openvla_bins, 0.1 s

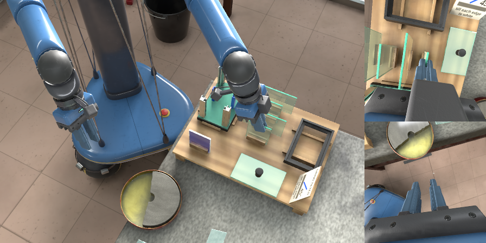R -237 49 1045, 20 76 62, -56 61 -57, 22. L 212 12 1111, 36 62 70, -46 77 -45, 3. Base. Camera 1091, -3 -52 -85

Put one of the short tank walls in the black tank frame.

128 128 128 128 128 128 60 126 121 118 128 127 128 0 128 128 128
